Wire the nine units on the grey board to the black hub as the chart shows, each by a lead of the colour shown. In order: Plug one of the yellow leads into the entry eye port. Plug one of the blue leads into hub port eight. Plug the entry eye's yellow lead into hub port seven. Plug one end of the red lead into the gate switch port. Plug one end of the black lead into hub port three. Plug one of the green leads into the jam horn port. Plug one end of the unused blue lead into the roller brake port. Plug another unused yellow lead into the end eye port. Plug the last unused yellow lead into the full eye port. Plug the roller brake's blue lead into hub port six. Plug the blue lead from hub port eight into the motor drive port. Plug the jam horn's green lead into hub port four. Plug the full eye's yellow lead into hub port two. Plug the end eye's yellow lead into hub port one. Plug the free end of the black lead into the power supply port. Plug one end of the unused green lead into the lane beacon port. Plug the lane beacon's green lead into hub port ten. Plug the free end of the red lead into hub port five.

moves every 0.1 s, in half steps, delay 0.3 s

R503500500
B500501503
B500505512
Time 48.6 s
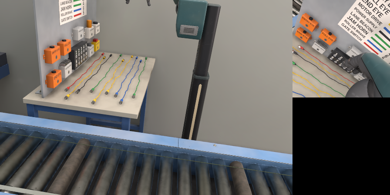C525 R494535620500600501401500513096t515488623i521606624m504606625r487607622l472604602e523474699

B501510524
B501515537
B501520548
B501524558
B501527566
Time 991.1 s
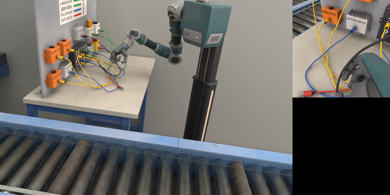C525 R471630628517581444403505477013t517528606i518567607m506544574r490540566l478539559e561621679

R502556451501476506500
R505548461500488503500i500499501
R511532473i500498501
Ri500497500
hold
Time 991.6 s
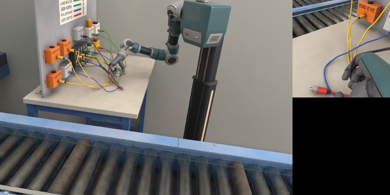C525 R471644614527583450413499451013t517528606i517568607m506544574r490540566l478539559e555623676

Ri500496499
R514506488m500499501
R514490498i500496499
R513470513505498496500i500496499
R511454531505512496500
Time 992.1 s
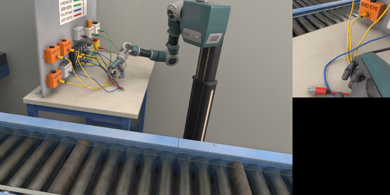C525 R471646613526582449412498452014t517528606i517568608m506544574r490540566l478539559e556623676

R507442550504528495500i500497500e524492511
R500438566502538494500i500499500m500500499
R497444570500540493500i500501500
R495448572499538492500i500502500
R494452571499538492500i500502500
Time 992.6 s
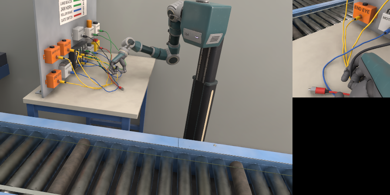C525 R472636620522582447407502463011t517528606i518564608m506543575r490540566l478539559e560621678

R490456573499538492500
R487464570499538492500
R482468569497538490500
R480474565496536492500
R486484542496524495500
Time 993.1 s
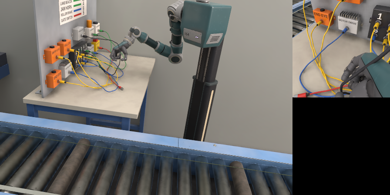C525 R470623639508580440400509498012t517528606i518566608m506543574r490540566l478539559e564619681

R496494515
hold
hold
hold
hold
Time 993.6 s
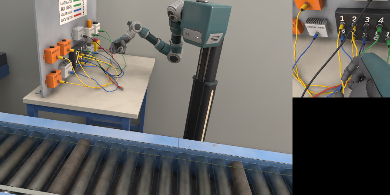C525 R466619650499578437403514518012t517528606i518566608m506543574r490540566l478539559e563619682

R500502497
hold
hold
hold
R526488492502490501500
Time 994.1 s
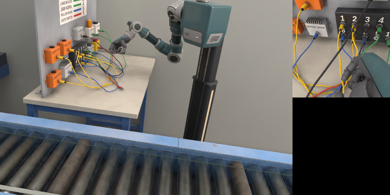C525 R466619650500578437403514518012t517528606i518566608m506543574r490540566l478539559e563619682

R552476484502480504500
R571470469501470506500e537490508
R576470453501466506500
R568480434501464506500
R555490418501464506500
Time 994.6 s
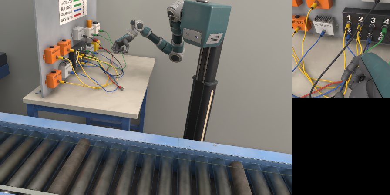C525 R475615647505579438401511506012t517528606i518566608m506543574r490540566l478539559e568618683

R538502408501464506500
R522512401501464506500
R504524402501466506500e455518483
R490532404501466506500e441520478
R476542409501464506500e431520478
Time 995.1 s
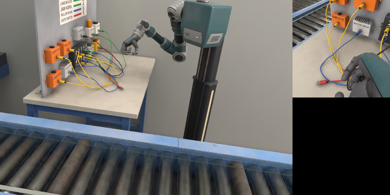C525 R488614626520580444404506474012t517528606i518566608m506543574r490540566l478539559e569618683

R467552417501464506500
R460566440501466506500
R457578464500468507500
R458586488499474504500
R464588505499484504500
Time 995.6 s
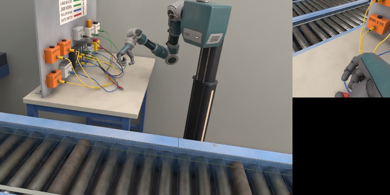C525 R482626605533582453416503445012t517528606i518566608m506543574r490540566l478539559e552622678

R476576512
R486556512
R495530506500500500500
hold
hold
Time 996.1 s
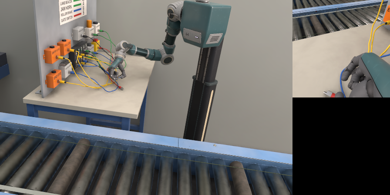C525 R474646606536583458424500435012t517528606i518566608m506543574r490540566l478539559e547622677

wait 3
R503498500
hold
R502498501
hold
hold
R517522488500512500500e536510479
R529546479500522500500
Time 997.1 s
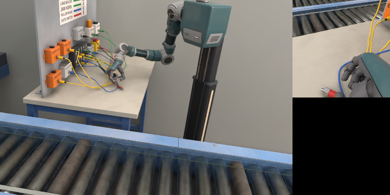C525 R473647606537583458424500435012t517528606i518566608m506543574r490540566l478539559e547622677

R527550481500518500500
R512538491
R501522498
R500510500
hold
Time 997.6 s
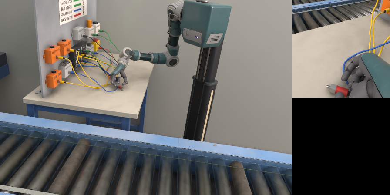C525 R477655603532583454418500443012t517528606i518566608m506543574r490540566l478539559e556624672

Rr500500501
Rm500501501
hold
Rt500502500i500497500
Rt500504500i500495500
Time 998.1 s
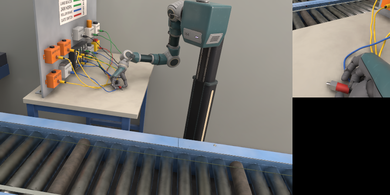C525 R477657603532583454418500443012t517528606i518566608m506543574r490540566l478539559e557624672

hold
Rt500503500i500495500
Rt500502500i500495500
Rt500502500i500495500
Ri500499500
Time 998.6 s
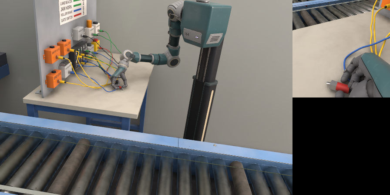C525 R477657603532583454418500443007t517531606i518562608m506544574r490540566l478539559e557624672

Rt501503499i501495498m500500499r500500499
Rt501508496i502491495m500500497r500500497l501501498
Rt501510495i502489494
Rt500506497i501493496m500500497r500500497l501501497
Rt500505498i501494497m500500497r500500497
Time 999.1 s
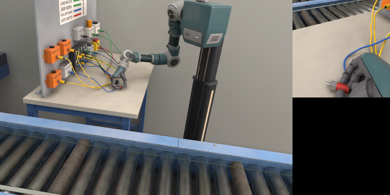C525 R477657603532583454418500443003t517533606i518558608m506544574r490540566l478539559e556624672

Rm500500497r500500497l500500498
Rt501507497i502492496m500500497r500500497l500500498
R501498498t501512494i502488493m500500497r500500497l500500498
R501492498t502515492i503485491m500500497l500501498
R503480500m500500497r500501498l500501498
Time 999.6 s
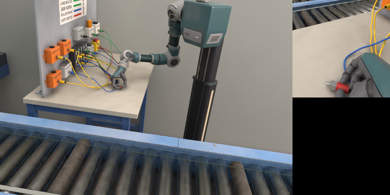C525 R477657603532583454418500443003t518533606i519558608m507544568r490540561l479540555e556624672

R504464501500502500500i504484490m500500497r500501498l500501498
R509434504497510498500
R514412508492518494500m500501498r500501499l500501499
R514434505494514495500t502516491
R507474500497506498500t502519488i504481487r499501499
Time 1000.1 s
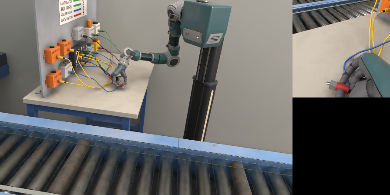C525 R478649604531582452416501446003t518533607i518558608m507544564r490541557l478541552e557624673

Rt502521487i504480486r499501499
Rt503522486i505479485
Ri505478484r500502499
Rt503523485
Ri505477483
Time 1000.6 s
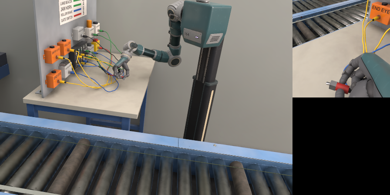C525 R479641604530580448413501451003t518534607i519558609m507545563r490542556l478542551e559623674

Rt503524484
R510482503497506498500t503525483i506476481
R527444513492518494500t503526482e532492511
R541418532488528489500i506475480e550480533
R546420555488534486500t503527481i506475479e563464553
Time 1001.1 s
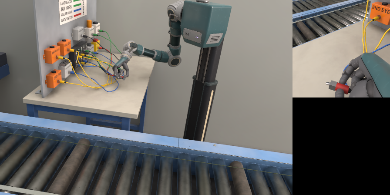C525 R479640604530579447412501452003t518534607i518557609m507545563r490543556l478542551e560623674

R539438578488534486500t504529478i507473476e570450563
R527460596488534486500t505531475i508471473e576448553
R512474603491534486500e566442555
R497484603492536484500e550448546
R484490601494536485500t505529476
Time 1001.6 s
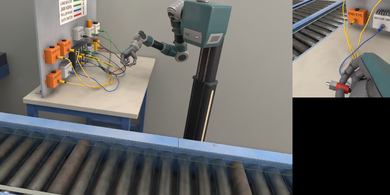C525 R488623620521570432403508478003t518534607i518558609m507545563r490543556l478542551e576614685

R476494597495536486500
R472494589498536486500
R469496584499536484500
R465498579501536486500
R462498576500536487500
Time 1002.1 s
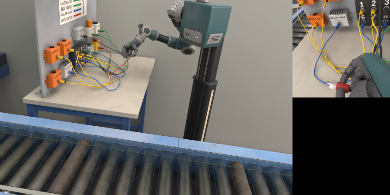C525 R484619646506564423403520509002t518536606i518559610m507545563r490543556l478542551e585605692

R459498570501536488500
R458498561504538488500t504528478i508469472
R456498554504538488500
R452498549503538490500
R450500545504538488500
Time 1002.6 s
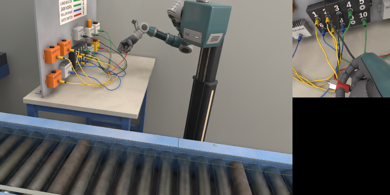C525 R473619666489564424414532540002t518536606i518559610m507545563r490543556l478542551e581605695

R450500540506538489500
R449500534507538490500
R448500526506538492500
R447500523506538492500
R447502520506538492500
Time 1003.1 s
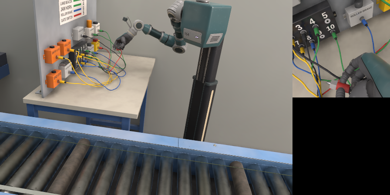C525 R460619678471568433435538567002t517536606i518559610m507545563r490543556l478542551e569607698

R445504519505538494500
R445506516505538494500
R446508512505538494500
R446510509505538494500i508469471
R446512509505538494500
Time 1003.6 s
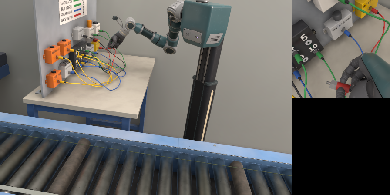C525 R445620684455573448464538585002t517536606i518559610m507545563r490543556l478542551e552609697

R446512509506538495500
R444514508506538495500
R441516505505538496500e423492479
R445516503504530498500
R460512502503516500500
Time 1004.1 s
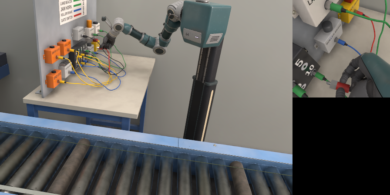C525 R429624688445577469497536593002t518536606i518559610m507545563r490543556l478542551e533610693

R476508502
R486502502
R493500502
hold
hold
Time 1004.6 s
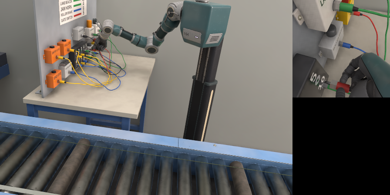C525 R419627689442578478511534593002t518536606i518559609m507545563r490543556l478542551e522609689

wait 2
R492498497499502494500
R484496495499506492500
R485494496499506492500
Rt505528479i509469470
R503496500500500500500
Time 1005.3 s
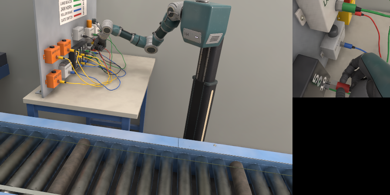C525 R417627689443580479513534593002t517536606i518559609m507545563r490543556l478542551e518608688

hold
hold
hold
R500500500500494500500
R496498502498490499500
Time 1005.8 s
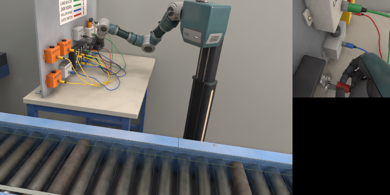C525 R416626689445581479515534593002t518536606i518559609m507545563r490543556l478542551e517607688

R495498504
R493496502
R491498498
R490498497
hold
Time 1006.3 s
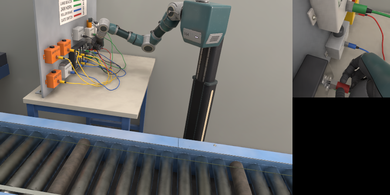C525 R415627689447581476512535593002t518536607i518559609m507545563r490543556l478542551e516606688

hold
R492496501
R490494503
R489494502
R486496502
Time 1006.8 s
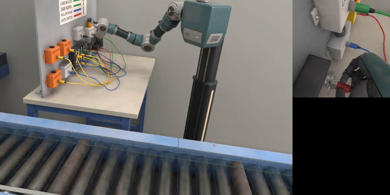C525 R414627689447581477512535593002t518536606i518560609m507545563r490543556l478542551e515606688

R486496499
R488494496
R488494499
Rt505527480
R489494502502498501500
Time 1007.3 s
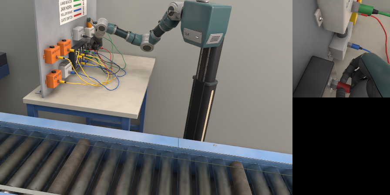C525 R413627689447581477512535593002t517536606i518560608m507545563r490543556l478542551e514605688

hold
hold
R496496502t504521486i506473480
R503498502t501508496i502489495e507498510
R503498502t500499500i500501500
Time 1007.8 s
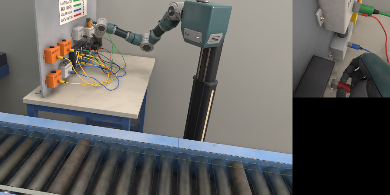C525 R412627689447582476512534593002t517537606i518561608m507545563r490543556l478542551e514605688

R503498500i500502500
R504498498t500499500i500504500
R508496499t500498500i499504500
R513490503t500496500i499504500
R518482503t500496500i499502500
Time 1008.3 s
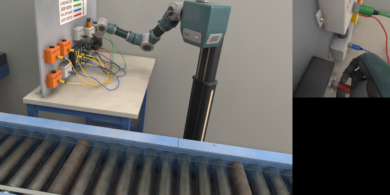C525 R412627689447581477511534593004t516534606i518562608m507545563r490543556l478542551e515605689

R522472507m500499503r500498502l500499502
R524466508t501499500i500499499m500498507r500499504
R518474506m500498507r500498507l501498505
Rm500499507l500499504
Rm500500505r500500504l500500503
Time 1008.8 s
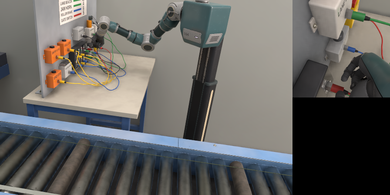C525 R417622691447581477511534593009t517530606i517565608m507544566r490542558l478541553e517605691

Rr500500502l500500502
R504496498r500500502
R515480504498500503500m500501501l501500501
R526460509494496505500r500500502l501500501
R537434511486490509500r500499501e523498515
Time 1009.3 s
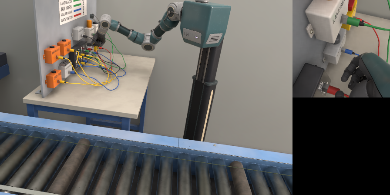C525 R417621691447581477511534593009t517530606i518564608m507543573r490541564l478540557e517605691

R543412510479486514500r500499501l500499501e523498515
R542400504476486515500e512496511
R536398492480488513500l500499501e492492507
R527402468487492507500e479472517
R516412442e472446539
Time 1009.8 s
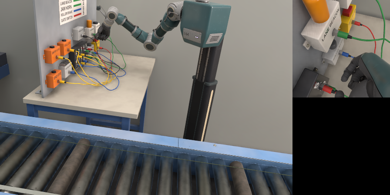C525 R426603693442572462500547588009t517530606i518564608m507544574r490540566l478539559e522605694

R502436418504504495500e465416556
R483466407510508490500e454392558
R456508419515512484500e443368552
R438544440518516483500e437350540
R441554468514512488500e450372522
